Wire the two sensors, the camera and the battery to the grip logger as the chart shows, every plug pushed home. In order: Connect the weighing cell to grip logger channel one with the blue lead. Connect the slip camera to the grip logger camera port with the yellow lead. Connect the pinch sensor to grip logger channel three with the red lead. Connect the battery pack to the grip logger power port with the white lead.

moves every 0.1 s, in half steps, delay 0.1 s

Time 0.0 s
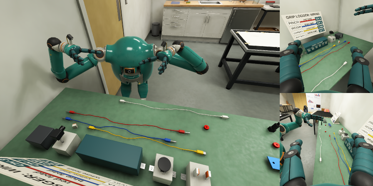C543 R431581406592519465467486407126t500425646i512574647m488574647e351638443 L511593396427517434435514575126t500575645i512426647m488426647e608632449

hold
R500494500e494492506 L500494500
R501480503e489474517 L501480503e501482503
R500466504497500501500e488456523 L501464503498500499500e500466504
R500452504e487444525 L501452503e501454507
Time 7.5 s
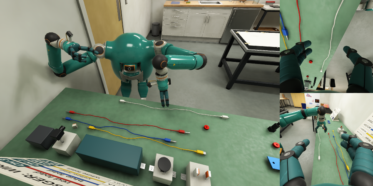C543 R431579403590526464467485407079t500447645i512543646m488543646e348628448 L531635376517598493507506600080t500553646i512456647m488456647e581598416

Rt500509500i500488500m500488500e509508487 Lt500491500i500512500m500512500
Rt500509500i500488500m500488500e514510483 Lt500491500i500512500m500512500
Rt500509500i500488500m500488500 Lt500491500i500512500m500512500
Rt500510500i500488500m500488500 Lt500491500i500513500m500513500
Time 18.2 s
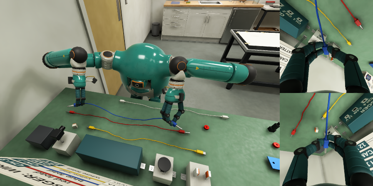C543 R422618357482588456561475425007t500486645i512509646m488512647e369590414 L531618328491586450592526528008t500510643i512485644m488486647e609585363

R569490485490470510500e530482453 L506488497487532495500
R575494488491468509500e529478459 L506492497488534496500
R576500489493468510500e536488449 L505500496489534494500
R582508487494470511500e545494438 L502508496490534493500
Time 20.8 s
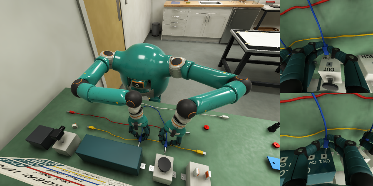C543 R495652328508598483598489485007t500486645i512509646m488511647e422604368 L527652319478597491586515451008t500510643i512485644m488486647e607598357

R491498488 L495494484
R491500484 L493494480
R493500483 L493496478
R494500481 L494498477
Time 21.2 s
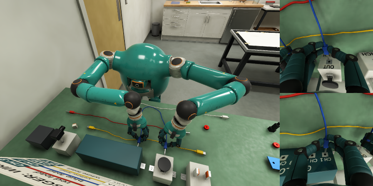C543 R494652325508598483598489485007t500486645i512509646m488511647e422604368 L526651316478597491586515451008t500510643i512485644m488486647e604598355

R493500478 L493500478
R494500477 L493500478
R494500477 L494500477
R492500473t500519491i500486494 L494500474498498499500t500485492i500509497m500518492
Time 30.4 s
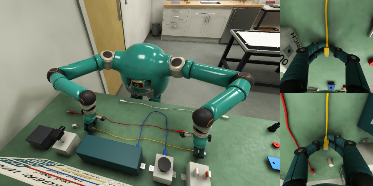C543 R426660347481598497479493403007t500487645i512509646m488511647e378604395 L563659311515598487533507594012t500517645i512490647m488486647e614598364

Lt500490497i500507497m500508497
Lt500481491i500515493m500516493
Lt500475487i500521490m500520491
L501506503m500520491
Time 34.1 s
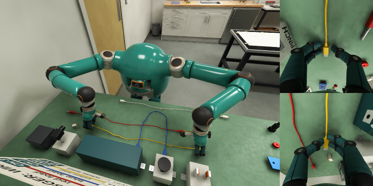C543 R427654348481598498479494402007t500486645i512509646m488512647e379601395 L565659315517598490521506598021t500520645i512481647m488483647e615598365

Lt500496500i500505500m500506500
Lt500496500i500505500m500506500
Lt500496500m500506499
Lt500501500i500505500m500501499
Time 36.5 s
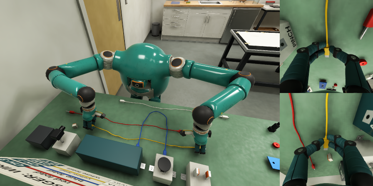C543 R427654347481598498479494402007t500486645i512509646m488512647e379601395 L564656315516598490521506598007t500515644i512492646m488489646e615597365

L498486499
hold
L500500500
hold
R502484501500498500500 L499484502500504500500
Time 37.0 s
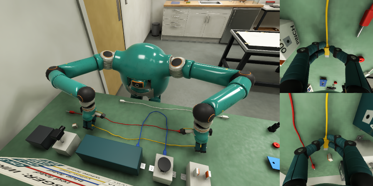C543 R427654347481598498479494402007t500486645i512509646m488512647e379601395 L564654315517598490521506598007t500515644i512492646m488489646e614596365

R503456504498492499500 L498458504500510500500
R504426505496486500500 L496428507499514502500
R506406510496480500500e501438514 L496408512499520502500e502488505
R512396516496476500500e505418521 L492396519500524500500e500470509
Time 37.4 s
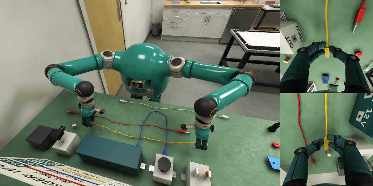C543 R428643348482598494486492401007t500486645i512509646m488512647e379593397 L563642316515598488529507595007t500515644i512492646m488489646e615593366

R515392522495474502500e506422523 L490396527498526499500t500482492i500515494m500514494e495462509
R519394528494470503500e508428527 L486394534496530500500t500483492i500514494e499466511
R520396534494468503500e509430530 L485398540496532500500t500482492i500515493
R523404542493468505500e507436533 L482404550494534499500t500483492i500514493
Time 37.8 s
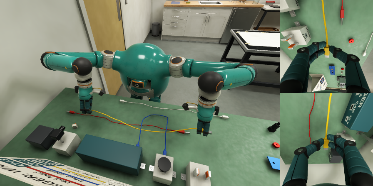C543 R431619353482597486508487401007t500486645i512509647m488512647e381576402 L561619322512598483549509587007t500515644i512492646m488489646e614586369

R527412546490466506500e507444533 L477414556492534498500t500481491i500516492m500515493
R531424553490464506500e508456527 L477424560490536497500t500479489i500518491m500517492
R531436556492466507500e508466523 L475436564488536498500t500476488i500519490m500519491
R532446558491466509500t500519491i500485493m500483493e507470520 L473446567488534498500
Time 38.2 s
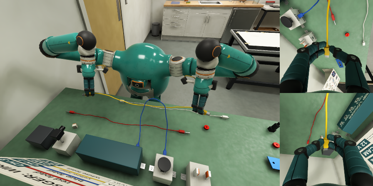C543 R437601364483595474534481408007t500486645i512509647m488512647e382566409 L556601335507596472570515570007t500515644i512492646m488489646e614580371

R534454559491466509500t500518491e508472518 L474454570488534498500
R531460557491466509500 L470460568488536498500t500477488
R527468555491466509500 L465468565490536497500e492472507
R520472552491466509500 L457472559490534497500
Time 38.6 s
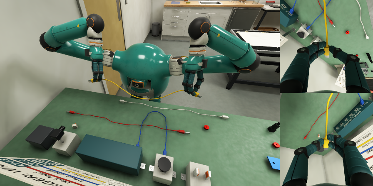C543 R445591376485592463558478422007t500486645i512509646m488512647e384560413 L550591350500592461586519546007t500514644i512492646m488489646e613574373

R514478546491466509500 L447476551490534497500
R505486537494466508500 L437486541491536495500t500479489i500517491m500517492
R497492528495466509500 L426494528491536495500t500484493i500514494m500513495
R484502517497466510500 L415502515491536495500e436470463
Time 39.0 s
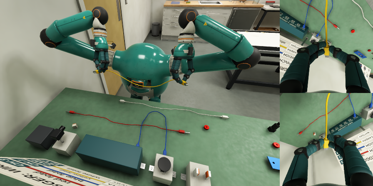C543 R447586385490588454577478441007t500486645i512509646m488512647e382560418 L537587360492589455596519520007t500515644i512492646m488489646e604568367

R475514505498468508500 L405512503494534494500m500514494e435466469
R466522495499472506500 L401520490497530494500e429474467
R460526485501476507500 L400528478498526495500t500482492i500515493m500515494e422488458
R458532477503478506500 L403534469498522495500t500480490i500517491m500517492
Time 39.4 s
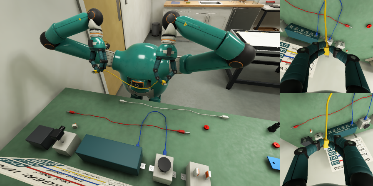C543 R441590386496587451590482461007t500486645i512509646m488512647e374567425 L516590360486588454599514496007t500515644i512492646m488489646e587563359

R456538472503482506500 L407538466500520496500t500477488i500519490m500519491
R455544469504484505500 L410544465503518495500t500476488i500520490m500520491
R457548466505484503500 L412550464503516495500
R457554461506486501500 L416556466505514496500
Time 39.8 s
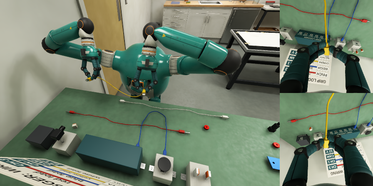C543 R432599380499589454595487473007t500486645i512509646m488512647e367576433 L495599353484589457598509481007t500514644i512492646m488489646e570566350

R459560458508488502500t500519491m500483492 L420562468507512495500e435528474
R460566456511490501500t500522489i500483492m500481491 L421568469509512496500
R462572452511490501500t500524488i500481491m500479490 L426572469509510496500
R464576449510492499500t500525486i500480490m500478489 L429576471511508497500
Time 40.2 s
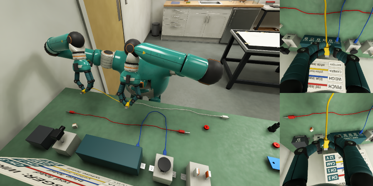C543 R423613370502592461598490481007t500487645i512509646m488512647e364583436 L477613346484592464596506473007t500514644i512492646m488489646e555574344

R466578450513494498500 L433580473514508496500
R467580448514496499500 L436582475514506496500
R469584444514496499500 L440584477514504496500
R471586444514498496500 L444586477514504496500
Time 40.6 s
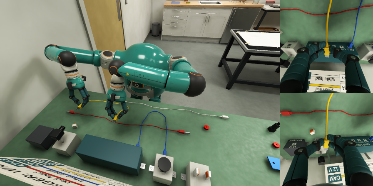C543 R415631359505596471598490485006t500487645i512509646m488512647e364589431 L463631341486596475595506469007t500514644i512492646m488489646e542585341

R475584446514498496500 L448584479514502499500
R477574454513498498500e507524458 L457574484513502498500
R483558464510500499500 L468558487510500499500
R490536476505500498500 L481538492507500499500
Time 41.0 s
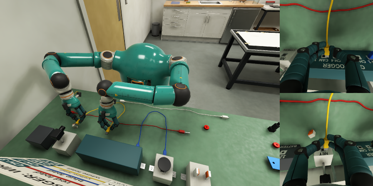C543 R410648348508598482598489485006t500487645i512509646m488512647e365595422 L452648337489598485594506468007t500514644i512492646m488489646e532596341

R496518491503500499500t500522488i500482491m500480490 L492516498t500479489i500518491m500518491
Rt500518492i500486494m500484493 Lt500484493i500514494m500514494
hold
hold
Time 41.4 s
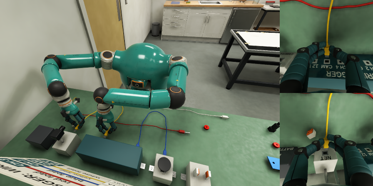C543 R409652346509598484598489485007t500487645i512509647m488512647e365596420 L450651336489599488594507468007t500515644i512492646m488489646e531597341

hold
hold
hold
R498500492499500497500 L499500490
R495500484500500496500 L494500481
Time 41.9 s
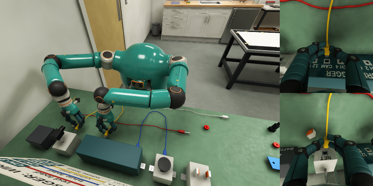C543 R409651346509598483598488485007t500486645i512509647m488512647e365596420 L450651336489599487594507468007t500515645i512492646m488489646e531597341

R494502481500500496500 L492500477502498501500
R494502481 L492498477
R494500481 L495500479
R494498481 L495500479
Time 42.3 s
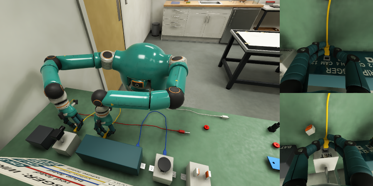C543 R408652342512598483598486485007t500486645i512509647m488512647e366597418 L449651331488599488595507469007t500515645i512492646m488489646e530598341

R494500481 L494500481
R493500478t500521490i500484492m500482492 L494500477t500481491i500516492m500516493
R493500476t500523488i500482491m500480490 L495500475t500478489i500518491m500518492
R493500471498500499500t500525486i500480490m500478489 L495500472t500476488i500520490m500519491
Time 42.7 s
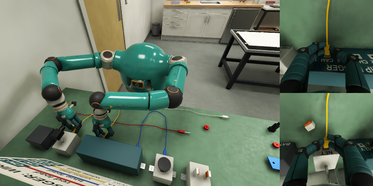C543 R407652340512598484598486485007t500487645i512509647m488512647e367598415 L448651329489599489595507468007t500515645i512492646m488489646e528598342

L495502472
R494500481 L496502478497500501500
hold
R496500482
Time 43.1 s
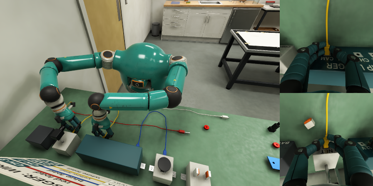C543 R407652339512598485598485485006t500487645i512509646m488512647e367599414 L448651328489599489594507468007t500515645i512492646m488490646e528599342

R499500490 L499502490
R500500500 L503502499
R500500500 L503502499
hold
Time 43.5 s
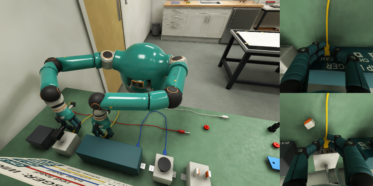C543 R407652339512598484598485485006t500487645i512509646m488512647e366598415 L448651328488599488595507468007t500515645i512492646m488489646e529598341

hold
hold
L501500498
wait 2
Rt500522489i500483492m500481491 L499500497t500479489i500517491m500517492
R500500496t500510495i500494496m500492495 L500500496t500489495i500505496m500506496
R499498497t500496500i500507500m500505499 L499498497t500502500i500492500m500494500
R500494500500502500500t500491501i500511501m500509500 L501494498500498500500t500507501i500487500m500490500
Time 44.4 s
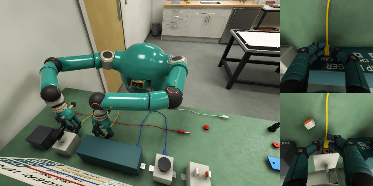C543 R407652339512598484598485485008t500486645i512510646m488513647e367598415 L448651328488599488595507468008t500515644i512491646m488488646e529598342

R501474507499510502500t500491501i500512501m500509500 L509476505499490502500t500509501i500487500m500490500
R499456518497520501500i500508500 L522458514496480503500i500492501m500494501
R497450528494528499500t500498500i500503500m500502500 L541454517494470503500t500502500i500497500
R492456532491534500500 L557460517491466504500
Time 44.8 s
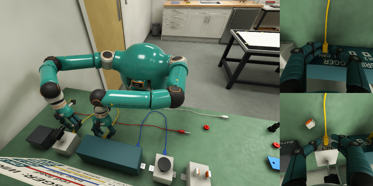C543 R407645341510598481596485475027t500477646i512521647m488522646e365595420 L451645329488598485597508478028t500523645i512478646m488478647e534594341

R488468530490534501500 L569470512490466506500t500499500i500501500m500501500e566470492
R485478528488534501500i500499500 L575480508489466508500
R484486530487534500500 L579488509489466508500
R483492532487534500500 L581492510489466508500
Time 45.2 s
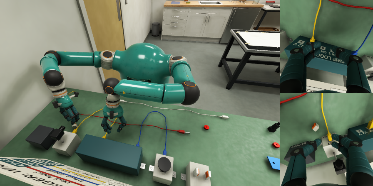C543 R403638347503595470586483453027t500477645i512521647m488521647e363591430 L467639332489596474599513504026t500522645i512479646m488479647e549589339

R481496531488534501500 L585496507489466508500
R481498531491534500500 L588498506490464506500
R481498531492534498500 L589498507493464505500e571488511
R481498531494536499500 L589496507494464503500e569486515
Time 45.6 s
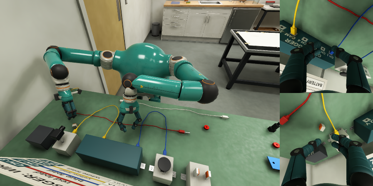C543 R399637354494592462571477434026t500477645i512521647m488521647e362588440 L486638333492593463594520528026t500522645i512479646m488479647e566587341

R480500533498536499500 L591498508498464504500e572490518
R480500533501536498500 L593500509501464503500
R480500533504536497500 L593502509506464501500
R482502533509536496500 L590502510509464500500
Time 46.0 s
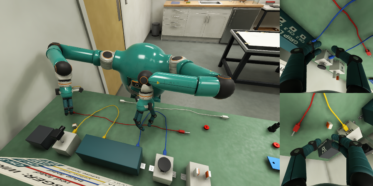C543 R395637361485592464550475417026t500477645i512521647m488521647e362587446 L506637335499592461582523552026t500522645i512479646m488479647e582586345

R481504531512534495500 L588502509512464499500
R481504531512534495500 L587504508513464500500
R481506531513534493500 L584506509513466500500
R482508529514534494500 L581508510513466500500
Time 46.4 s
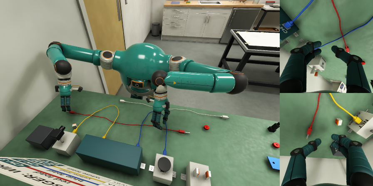C543 R391638369480595476525481405026t500477645i512521647m488521647e363586447 L526638337508595470565518574026t500522645i512479646m488479647e598587353

R483514527514534494500 L578512508514466499500
R484520525513534493500 L571518507514466499500
R488528523510534494500 L562528506512466499500
R490534519509532496500 L552534505509468500500
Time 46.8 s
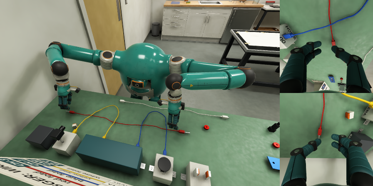C543 R387642375481598490499490401026t500477645i512521647m488521647e362587447 L543642339514598483543510590026t500522645i512479646m488479647e609588362

R492536511506526497500 L535536503506474501500
R495534504504518500500 L518534501503482499500
R499522502502510501500 L507522499501490498500
hold
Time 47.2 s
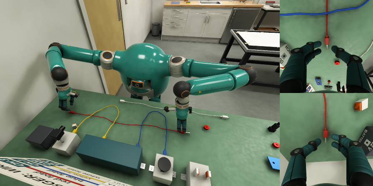C543 R386649378481598498482494402026t500477645i512521647m488521647e362589445 L550649340516598490527506596026t500522645i512479646m488479647e612590365

hold
hold
hold
hold
hold
